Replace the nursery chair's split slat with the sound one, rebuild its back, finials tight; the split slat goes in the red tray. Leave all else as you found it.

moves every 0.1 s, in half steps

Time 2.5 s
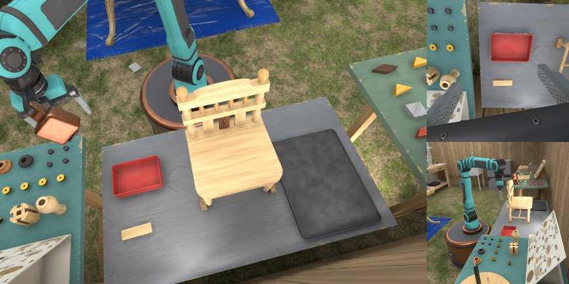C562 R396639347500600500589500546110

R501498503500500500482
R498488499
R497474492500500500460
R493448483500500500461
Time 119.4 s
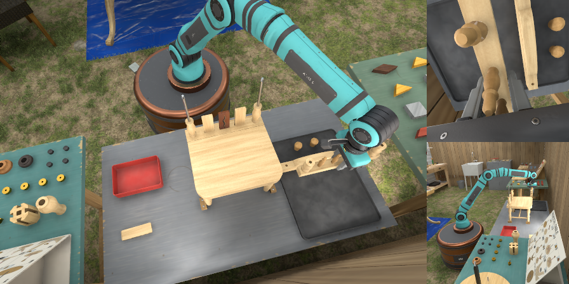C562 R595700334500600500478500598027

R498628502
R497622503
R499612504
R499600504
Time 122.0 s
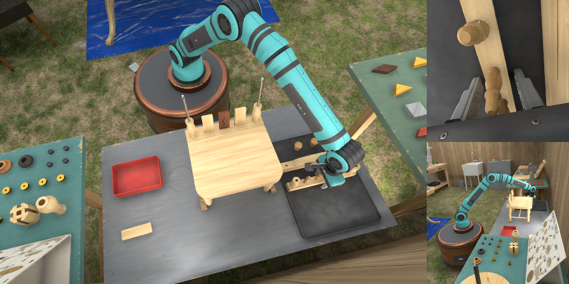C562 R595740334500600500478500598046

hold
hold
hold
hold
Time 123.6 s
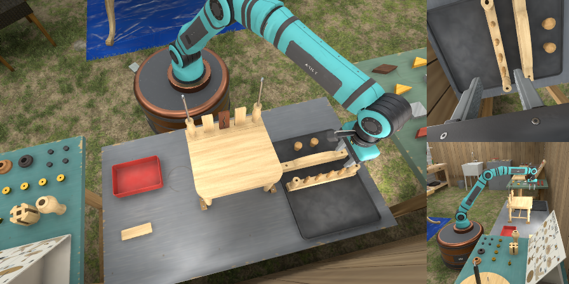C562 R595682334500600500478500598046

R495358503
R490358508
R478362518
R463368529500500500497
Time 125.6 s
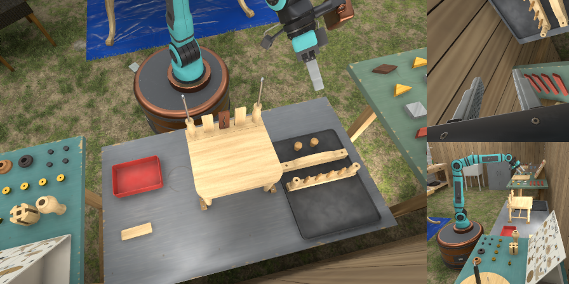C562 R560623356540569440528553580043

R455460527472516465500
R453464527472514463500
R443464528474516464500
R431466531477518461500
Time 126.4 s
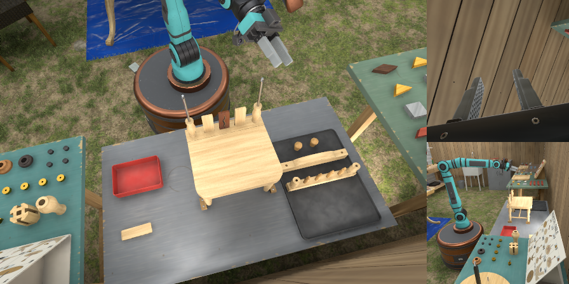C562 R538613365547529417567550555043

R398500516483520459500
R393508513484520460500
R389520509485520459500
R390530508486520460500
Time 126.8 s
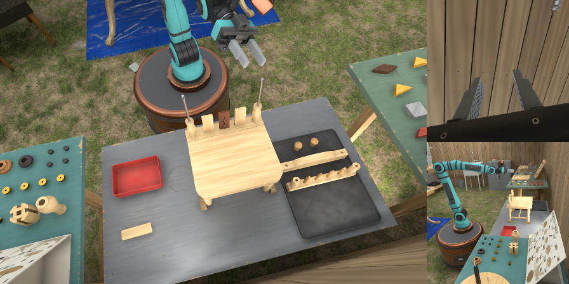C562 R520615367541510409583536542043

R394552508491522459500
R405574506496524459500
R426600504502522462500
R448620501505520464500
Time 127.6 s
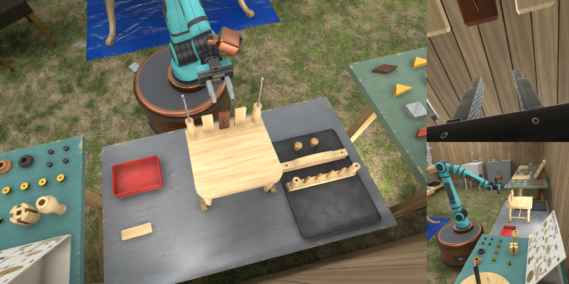C562 R503653368523499403597500523043

R498636502502502500500
R498628500
R498610500
R498590500
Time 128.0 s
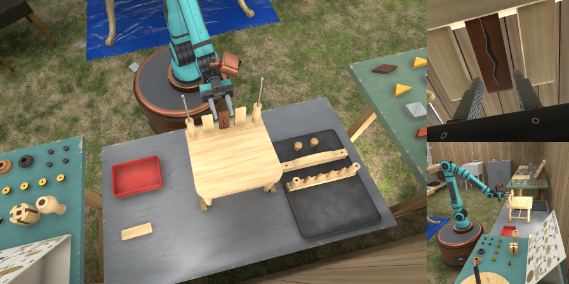C562 R503674368522500403597500522043

R498566502
R498546502
R498524502
hold
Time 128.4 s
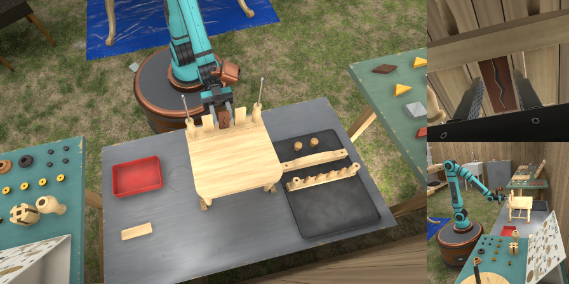C562 R503682368522500403597500522043

hold
hold
hold
R500500502502500500460
R500500502502500500460
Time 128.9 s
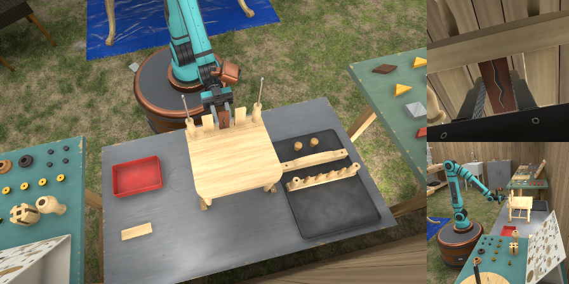C562 R503683368522500403597500522035

R498498502500500500464
hold
hold
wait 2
R498494502
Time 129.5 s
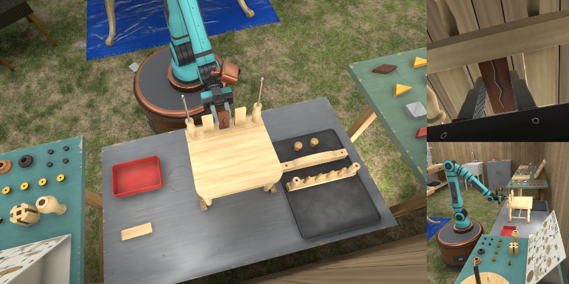C562 R503683368522500403597500522035

R498488502
R498478502
R499464504
R497442510
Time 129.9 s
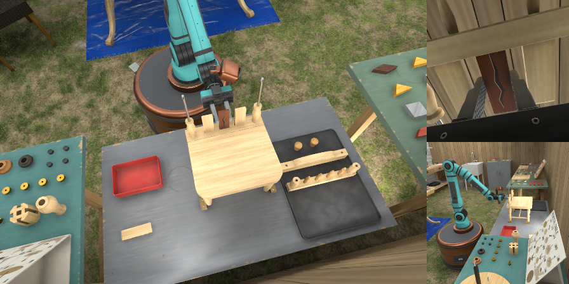C562 R503680368522500403597500522035

R493422523
R477406541500500500500
R458406554500500504500
R435428542504502518500
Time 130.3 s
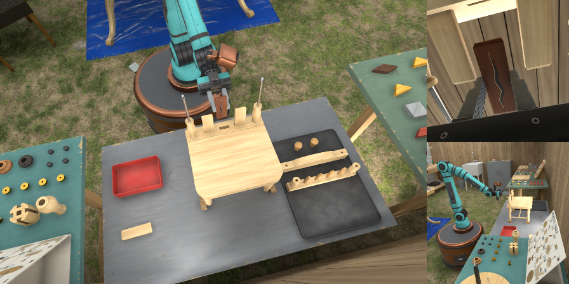C562 R500666374522500403597501522035

R416456521506504532500
R399482497509508541500
R387494485512510545500
R384500480514512544500
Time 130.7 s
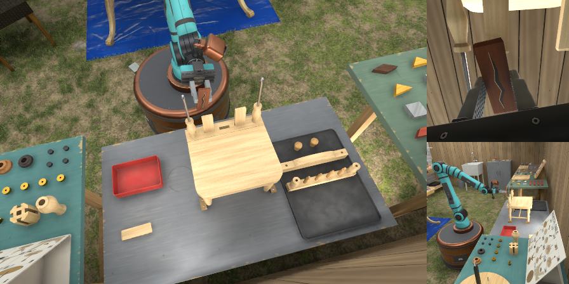C562 R484661375518509402596520520035

R385502478515512544500
R391504479518510544500
R394506478521508543500
R399508477523508540500
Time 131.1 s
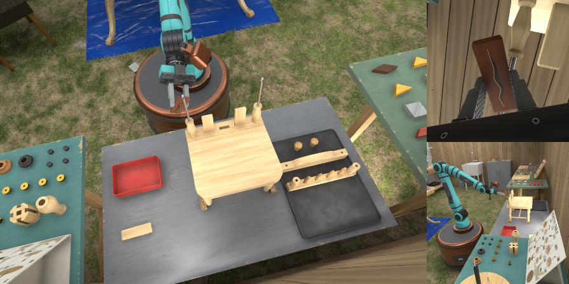C562 R465662371509523403588543518035

R406514474527506539500
R413518474530504538500
R420524471532502535500
R423528469532498535500
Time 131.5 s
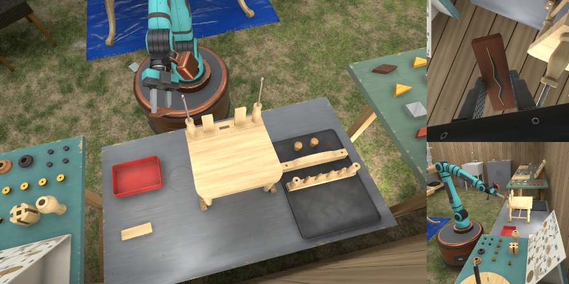C562 R451665367499539408577559525035

R428534466534496532500
R432538466536492529500
R437542465537490526500
R442544461537488526500
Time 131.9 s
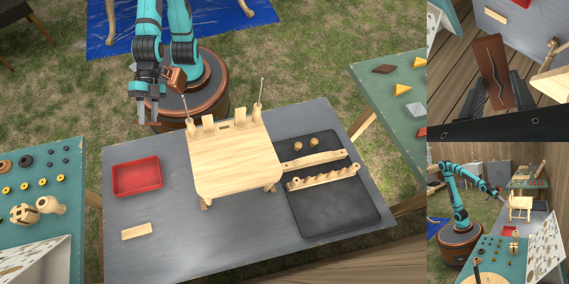C562 R439672361494557418564565540035

R444546461539486526500
R449548461539484524500
R449548463539484519500
R450546465541482517500
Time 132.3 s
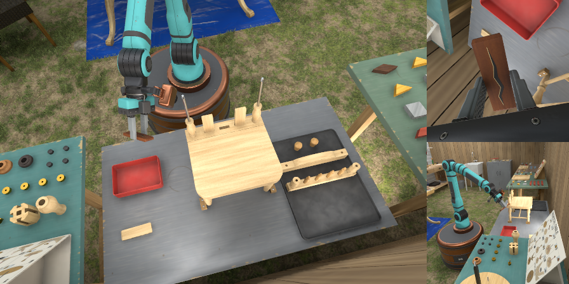C562 R430680354491573433550562561035

R452544464540482515500
R452544466541480513500
R455546467541478511500
R461546472540476509500
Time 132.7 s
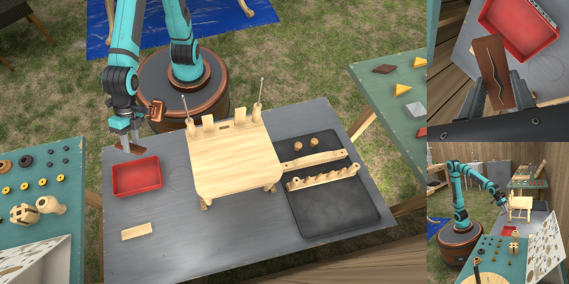C562 R422688347492587451537548580035

R464548475539476506500
R468548482538474504500
R473550484540474502500
R477552489539474501500
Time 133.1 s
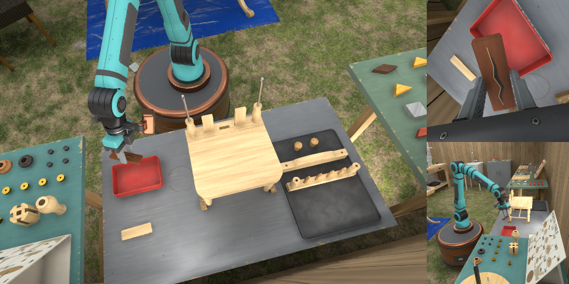C562 R417697343495596472523528593035

R482554492538474498500
R485558497538474497500
R490562500536474496500
R492580501526482497500
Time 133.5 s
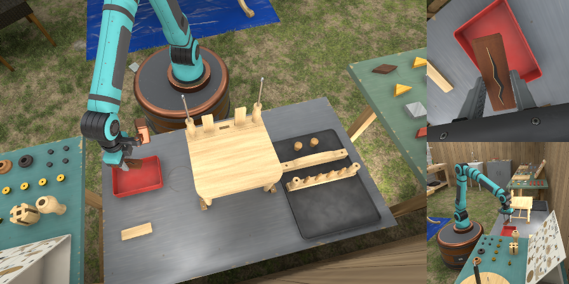C562 R414707342499600494507506600035

R494596501
R496592500
R498570500
R500538502
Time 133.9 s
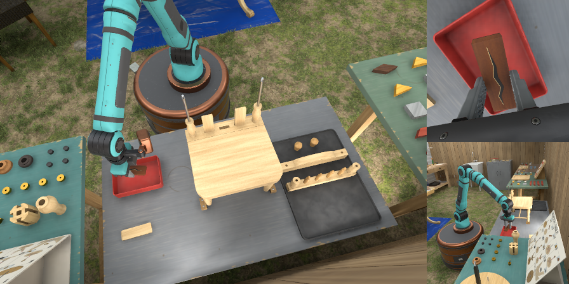C562 R413723342500600500503500600035

hold
hold
hold
R498518502
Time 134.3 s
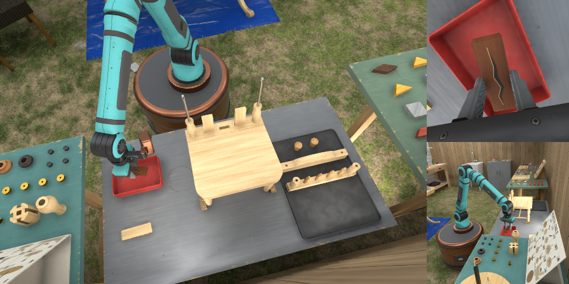C562 R414725342500600500504500600035

R498540502
R498566502
R500576502
R500566502
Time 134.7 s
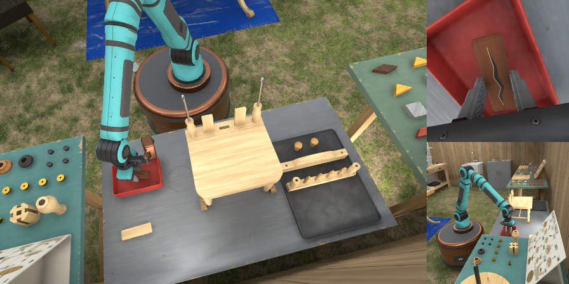C562 R413736342500600500504500600035

R500550502
R500526502
hold
hold
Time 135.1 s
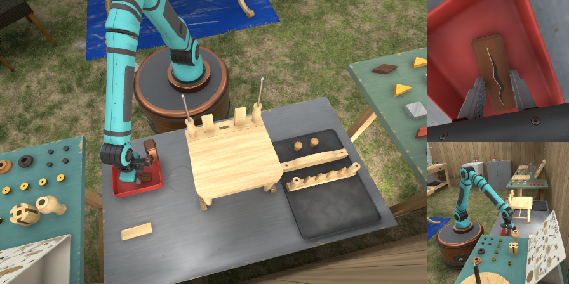C562 R414741342500600500504500600035

R498498500500500500517
hold
hold
R500498502
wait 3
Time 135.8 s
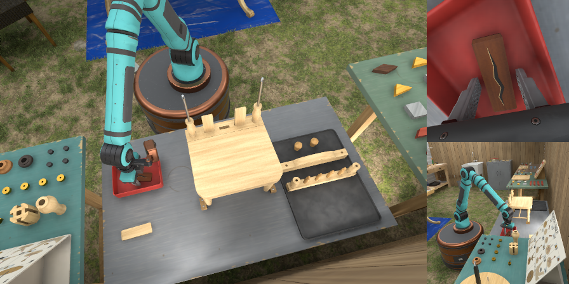C562 R414741342500600500504500600052

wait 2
R498474502
R500448498
R499412484498494500500
R503398464500490500500
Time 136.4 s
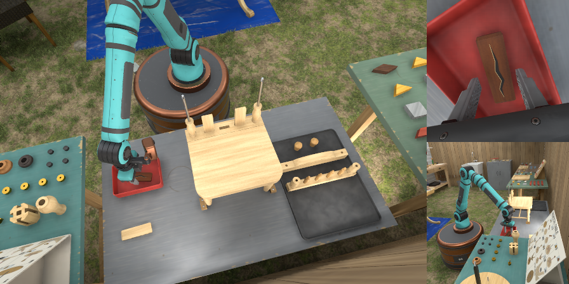C562 R414735341500600500503500600052

R506408428500484500500
R509436398500480500503
R511468374500478500500
R512488364500480500500
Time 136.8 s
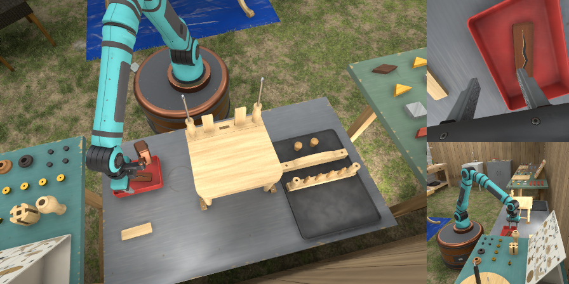C562 R415722326500600500492500600055

R513496361500480500500
R511500362498482500500
R510502368498482500500
R510506378498486500500
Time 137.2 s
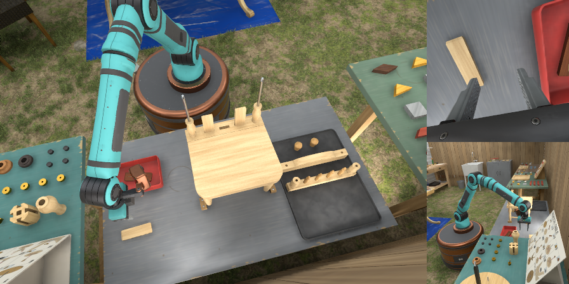C562 R417722302500600500481500598055

R508512406498488500500
R506518436498490500500
R501514469
hold
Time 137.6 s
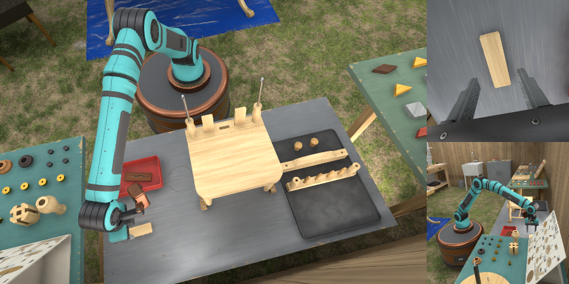C562 R418725289500600500475500597055

hold
hold
R498512501
R498532501
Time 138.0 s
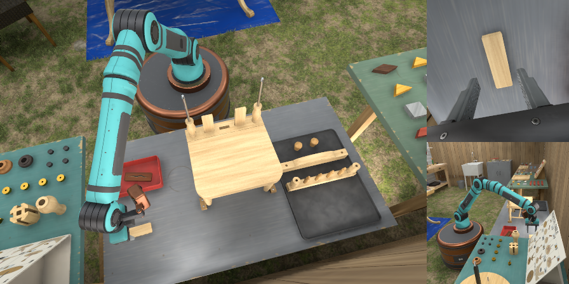C562 R418725288500600500474500597055

R497556503
R499568504500498500500
R499568504
R499560502
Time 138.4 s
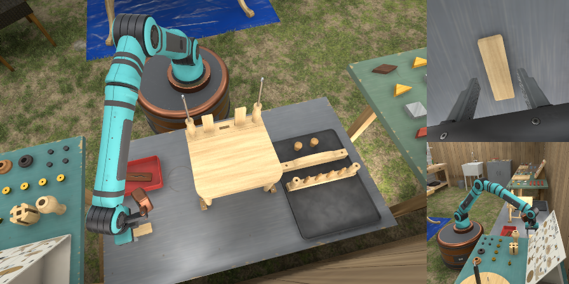C562 R418736288500600500474500596055

R499544502
R498530501
hold
R498504501
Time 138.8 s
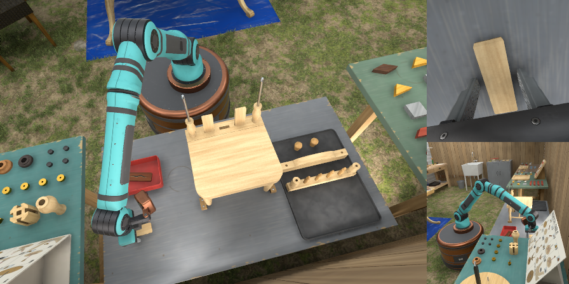C562 R418742288500600500474500596054

hold
hold
hold
R499502502500500500460
R499502502500500500460
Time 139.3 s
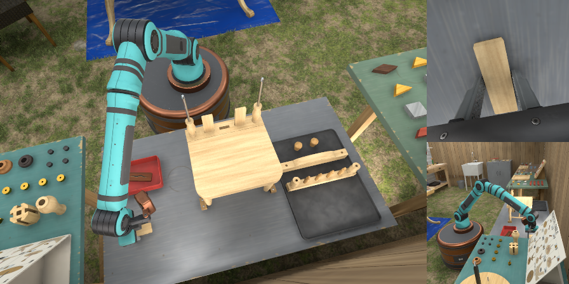C562 R418742288500600500474500596035

R499502502500500500460
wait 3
R498480501
R499454504
R498412506
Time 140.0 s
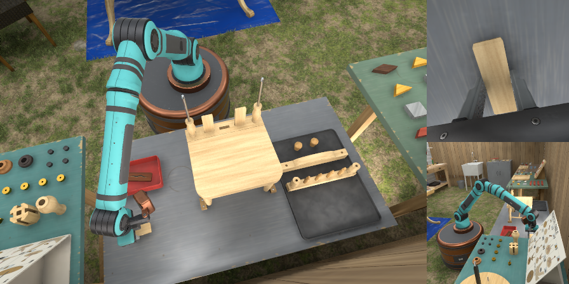C562 R418739288500600500474500596035

R498384508498502499500
R496382514492508500500
R493396519483518502500
R491414527475526502500
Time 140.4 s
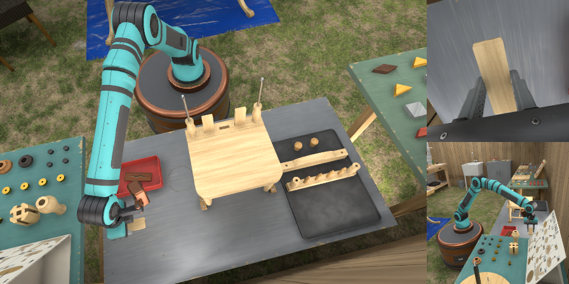C562 R418720290499600494480505598035

R489426533469530502500
R487436539468532500500
R485440545468534498500
R483444554468536496500
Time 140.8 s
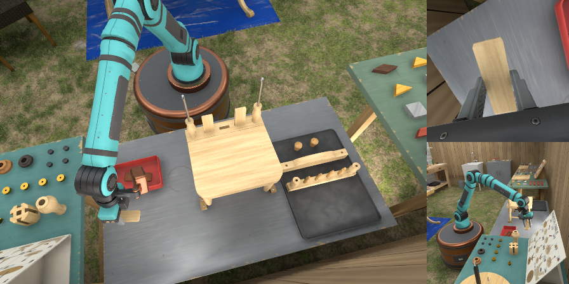C562 R415709297496597476499524597035

R482448563468536495500
R481452570469536494500
R480454573469536494500
R479456574471534492500
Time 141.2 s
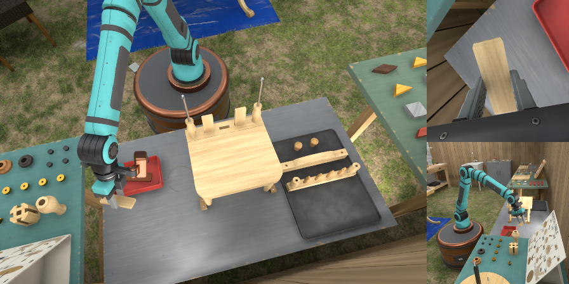C562 R412702308492591460521541589035

R479456573468534492500
R480456574469532490500
R479456573468532489500
R479456574468532488500
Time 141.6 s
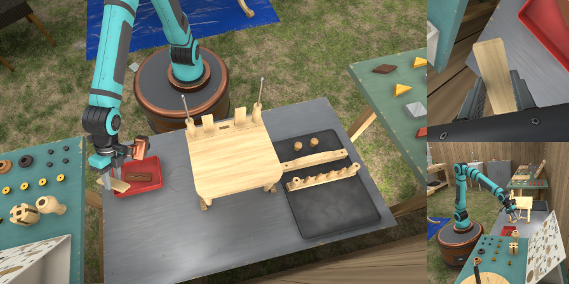C562 R409694321488583445540555574035

R481456575467532487500
R487456576468532485500
R496456576469530484500
R507458572467526481500
